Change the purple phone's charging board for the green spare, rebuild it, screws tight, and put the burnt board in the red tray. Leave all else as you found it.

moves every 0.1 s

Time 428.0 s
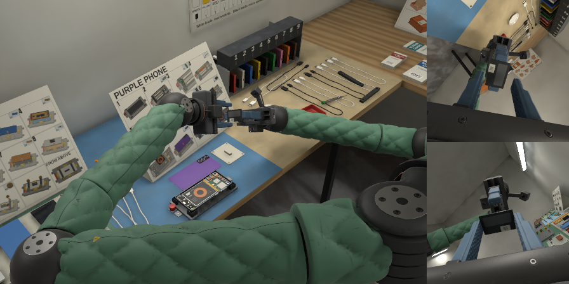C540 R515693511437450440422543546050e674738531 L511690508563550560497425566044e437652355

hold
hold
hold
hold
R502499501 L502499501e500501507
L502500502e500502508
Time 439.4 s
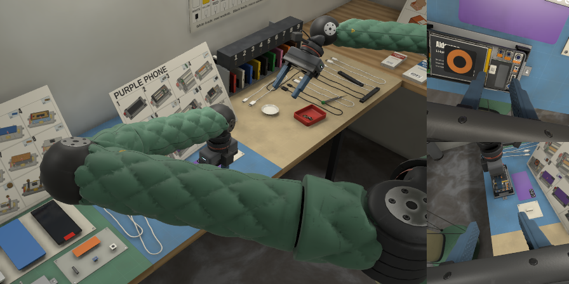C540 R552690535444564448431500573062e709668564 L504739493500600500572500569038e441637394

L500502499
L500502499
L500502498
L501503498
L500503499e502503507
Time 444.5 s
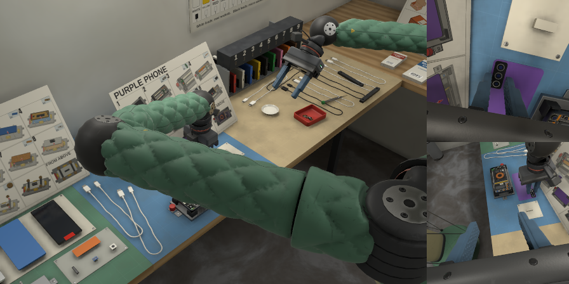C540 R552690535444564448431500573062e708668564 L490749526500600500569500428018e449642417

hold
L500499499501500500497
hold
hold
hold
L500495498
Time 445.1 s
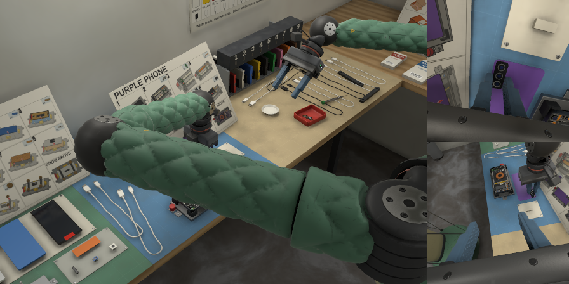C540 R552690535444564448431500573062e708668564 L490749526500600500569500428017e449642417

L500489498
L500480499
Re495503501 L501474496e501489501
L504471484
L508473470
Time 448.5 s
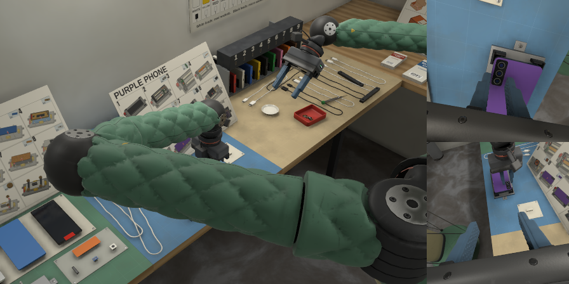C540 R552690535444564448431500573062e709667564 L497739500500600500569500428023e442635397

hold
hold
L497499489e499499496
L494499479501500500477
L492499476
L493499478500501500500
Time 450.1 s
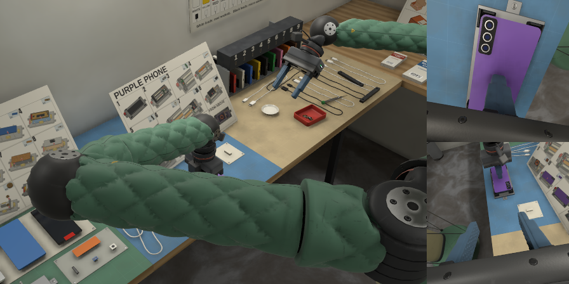C540 R552690535444564448431499572062e708668564 L493742487500600500569500427000e439636384

L500508499e501505507
L500509499e501505507
L500509499e501505507
hold
hold
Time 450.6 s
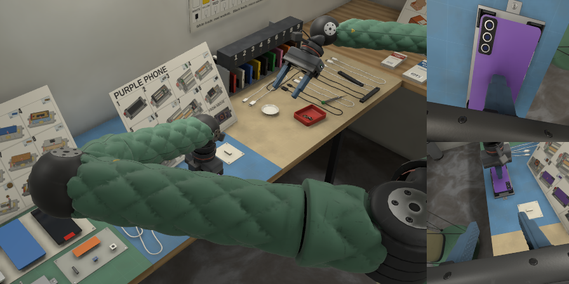C540 R552690535444564448431499572062e708668564 L493742487500600500569500427000e439635385

hold
L500504498
L500499498
L500491498
L500482498501500500540
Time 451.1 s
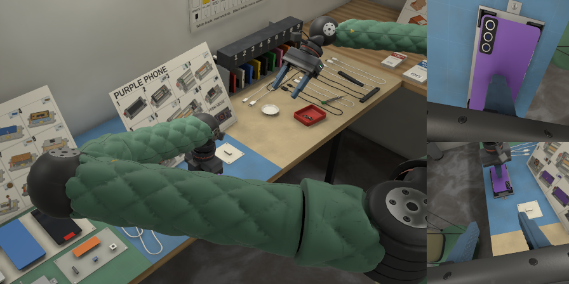C540 R552690536444564447431500573062e708668564 L493740487500600500569500427000e439635384

L500471497501500500540
L499464496501500499540e499485491
L496457494503500497540e499483483
L493451492504500495540e498485472
L490447490505500494500e498488465
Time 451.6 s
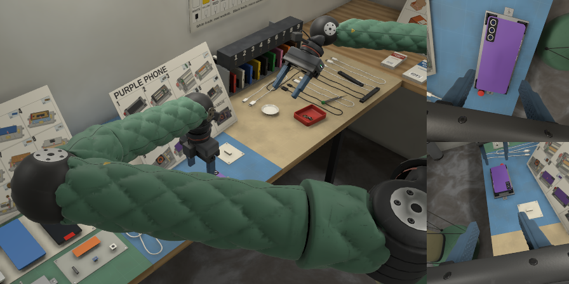C540 R552690535444564448431499573062e709668564 L491719484505600505569500427069e438627374

L491447490505500494500e499488466
L492455491505500495500e501490475
L494465493504500496500
L497481496
hold
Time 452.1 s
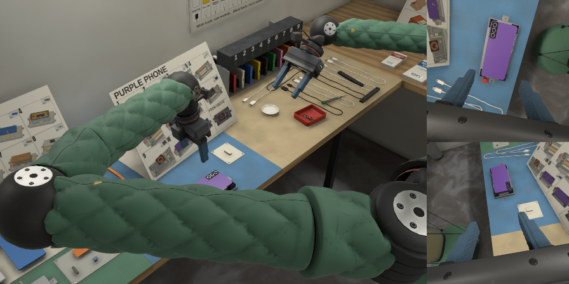C540 R552690535444564448431499573062e708668564 L488702481511599511569500427069e438622359

hold
hold
hold
hold
L502498498
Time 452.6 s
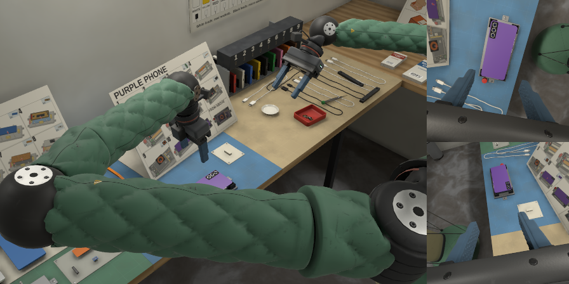C540 R552690535444564448431500572062e708668564 L488702481511599511569500428069e438622359

hold
L501499499
hold
hold
hold
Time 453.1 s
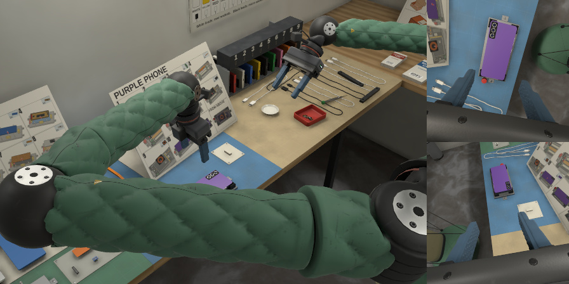C540 R552690535444564448431500573062e708668564 L488702481511599511569500427069e438622359

hold
hold
hold
hold
hold
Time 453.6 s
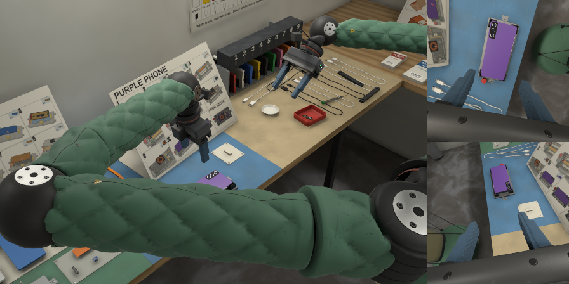C540 R552690535444564448431500573062e708668564 L488702481511599511569500427069e438622359

done
